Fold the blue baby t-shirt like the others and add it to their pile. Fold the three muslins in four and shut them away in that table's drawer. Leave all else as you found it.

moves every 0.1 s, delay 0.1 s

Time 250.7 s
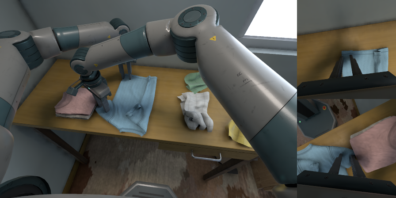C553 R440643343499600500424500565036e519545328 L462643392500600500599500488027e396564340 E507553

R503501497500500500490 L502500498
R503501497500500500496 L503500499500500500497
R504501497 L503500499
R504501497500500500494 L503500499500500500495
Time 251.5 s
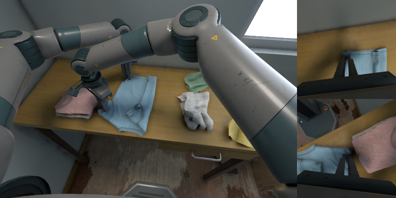C553 R441643342500600500424500565011e520545329 L463643392500600500599500488011e396565341 E507553

R505501496500500500495 L505500498500500500494
R505501496 L505500498
hold
L503500499
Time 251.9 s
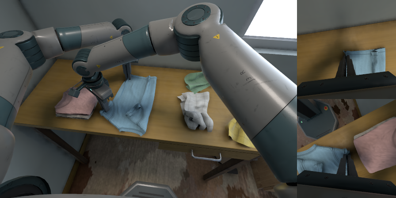C553 R443643341500600500424500565006e521545329 L464643392500600500599500488004e397565341 E507553

R502501498500500500490
hold
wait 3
R501498498500499501500 L501498499500500501500
R501494498501497501500 L501495499501500502500
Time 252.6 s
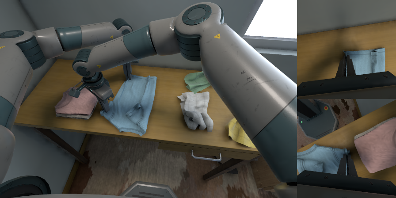C553 R443643341500600500424500565005e521544329 L465643392500600500599500488004e397565341 E507553

R502490498501495501500 L502492499501500504500
R503486498501493502500 L502489499501500505500
R504483498500492502500 L503486498501500506500
R505482498500491503500 L503485498501500506500
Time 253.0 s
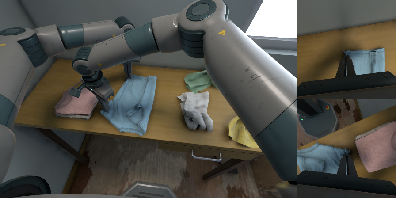C553 R443640340498600500421498561005e523543329 L465641392495600500599505488004e399563342 E507553

R507482497500489503500 L504486498501500507500
R509483497501488503500 L504487499501500508500
R511484497501486504500 L504487499501500510500
R513484497502484504500 L505488499501500512500
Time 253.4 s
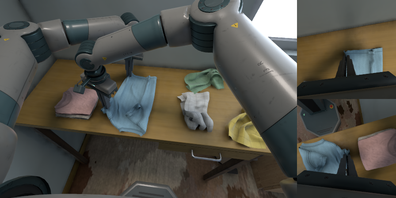C553 R445634340495600501414495550005e528539330 L466636391487599502598513488004e403560344 E507553

R517485497502482505500 L507489498502500514500
R520486496503481506500e534492504 L508489498502500515500
R523488495503480506500e537492503 L508491498502500516500
R524491495503480506500e539496503 L508492498502500516500
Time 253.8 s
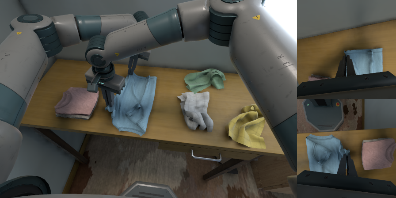C553 R451630339488599502405488530005e538536332 L468633391471596503595529488004e413556346 E507553

R524494495503479506500 L508495498502500516500
R523497496504479506500 L508497498502500516500e543492503
R523500497505479506500 L508500497502500516500e546490502
R523502498506479506500 L508500498502500516500e549488501
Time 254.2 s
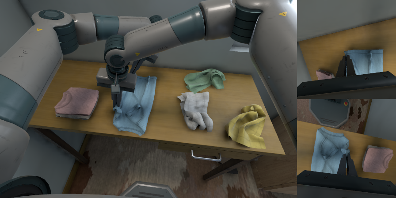C553 R459628338481598503402481506005e550535332 L470632391454589505588546489004e426554348 E507553

R523504498506478507500 L507500498502500516500e549491499
R522505498506478507500 L506502498503500516500e548498497
R521506499506479507500 L506502499503500515500
R518507499507481507500 L505503498502500514500
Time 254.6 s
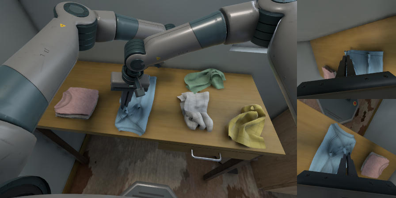C553 R466629338472596503406473479005e563537332 L472633391438578507578562491004e441550348 E507553

R517508499507483507500 L503505498501500513500e538510493
R515509499507485506500 L502505498501500511500e535508493
R513510499506487506500 L502505499502501510500
R510510499505489505500 L502505499502501509500
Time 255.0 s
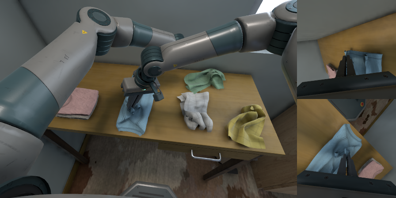C553 R472633338464593505414469459005e575542330 L473635390427568508568573492004e454553346 E507553

R507509499504491505500 L501505499501501507500
R505506500504493504500 L500504499501500505500
R503504499502495502500 L500502499501500503500
hold
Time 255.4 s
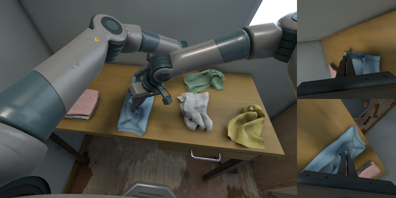C553 R474636338458591505421466449005e581546329 L474637391422562509561579492004e461557344 E507553

hold
hold
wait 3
R498499499 L498499499
hold
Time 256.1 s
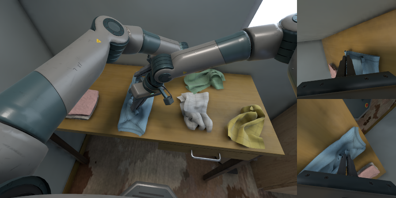C553 R475637338458591505422466448005e582547329 L474638390422561510561579492004e462558344 E507553

L498499499
hold
hold
R500499499501500500517 L499498499500500500518
R500498499 L499497499
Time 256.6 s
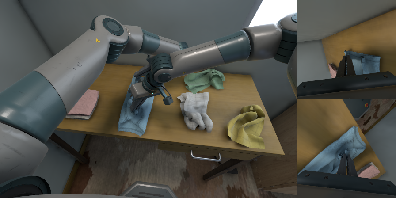C553 R474637338458591505422466448005e582547329 L474638391422561510561579492004e461558344 E507553

R500497499 L499496499
R500495499500500500503 L501495498500500500503
R503488498499500499500 L508492497500500497500
R507480497499500497504 L516488496499500494503
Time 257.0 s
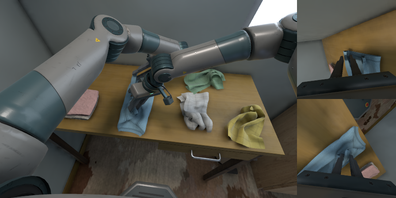C553 R474636338458591505422467447025e582547329 L474637391422561510561579492025e461557344 E507553

R512475497499502496500 L521484496500499490500
R517473497498506495500 L520483496500497488500
R523474496496511495500 L515484497503492487500
R527475496494516496505e518476490 L509485498505488486500
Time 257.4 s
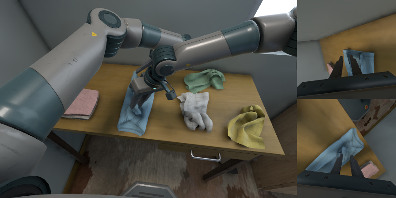C553 R478629337462592505419469450029e584540328 L480632390428568509568573493028e460552344 E507553

R531477495492519497500 L506486498508484486500
R533478495492521497500 L504487497508483486503
R535480495492522496500 L503487498509482486500
R535482495492522496505 L503489498508482486500
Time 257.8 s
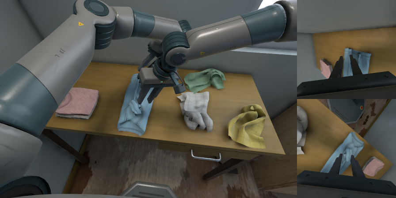C553 R488620336466594505410469470034e591531324 L483627389439579504579561510031e454547346 E507553

R533486495492522496500 L502490498509482486500
R532488495492522497500e521488486 L501492498509482486500
R530491496492522498500e522491486 L501492498509482486500
R528492496491522499500e523494486 L500494498508482485500
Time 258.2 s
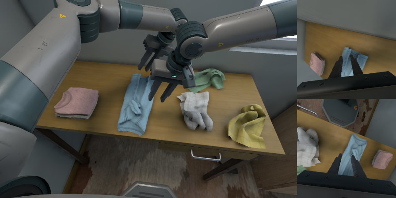C553 R500615335471596504404472498039e599526319 L484624389452588501583545533031e444543347 E507553

R527494497491522501500e525500485 L500495498508482485500
R526495498492522503500e528503483 L500496498508482486500
R525495498492522504500 L500497498507481487500
R525495499493521504500 L500498498506479489500
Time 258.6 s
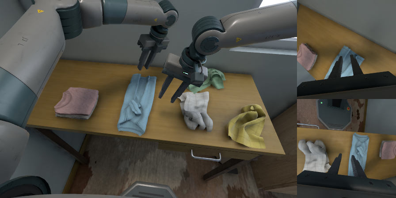C553 R510613334471596502408472526039e608524313 L484622389467595502580527554031e432541348 E507553

R524495500492522504500 L499500498504478490500
R523496501492522504500 L499501498503477492500
R522496503492522504500 L499502498502477492500
R522496503493522504500e523504481 L498502498502477492500
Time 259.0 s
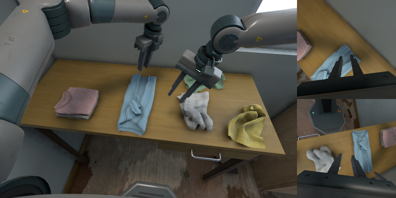C553 R518611334467594502419471552039e618526307 L484622388479598501565514574031e424542348 E507553

R522496503493522504500e521503481 L498503498502477492500
R520497504493522504500e520504482 L498504498502477492500
R519498504493521504500e518504483 L498505498502478492500
R517498505493520504500 L497506499502479493500
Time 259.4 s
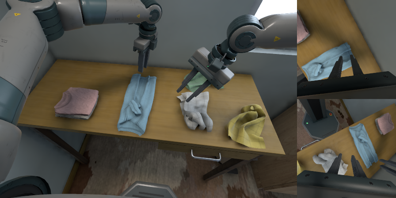C553 R526610336463593503437473573039e626527300 L484624388488599498543507590031e418544347 E507553

R515498505493518504500 L497506499502481494500e485503497
R512499504494516503500 L497505499502483494500e487504498
R509499502495513503500 L497504499502486495500
R506499502497510502500 L498503498501490496500
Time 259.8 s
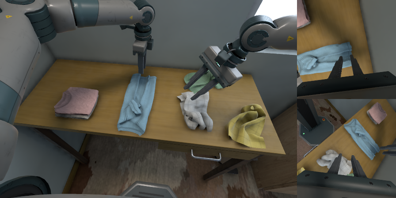C553 R531609338459591504457477587039e631528294 L483625388496600499522502598031e413545346 E507553

R503499501498506501500 L498503498500494498500
L499501499500497499500
R500499499500501500500
L499499499
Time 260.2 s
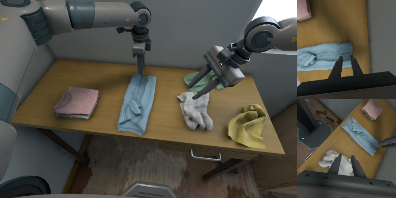C553 R533610339458591505465479591039e633529293 L483627388499600499512501599031e410546346 E507553

hold
hold
L500505499
L501511499
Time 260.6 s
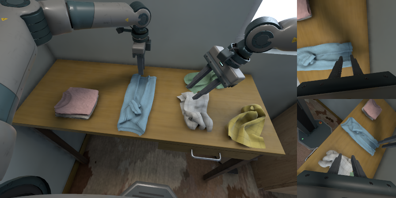C553 R533610339458590505465479591039e633529293 L483627388499600500512500599031e410546346 E507553

L502517499
L502519499
L502520499
L502518499
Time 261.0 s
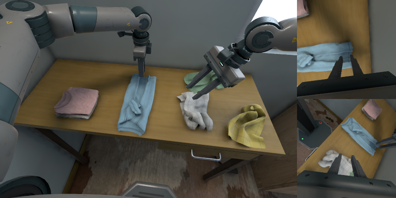C553 R533610339458590505465479591039e633529293 L483632388499600499512501599031e411549346 E507553

L501511500
hold
hold
hold
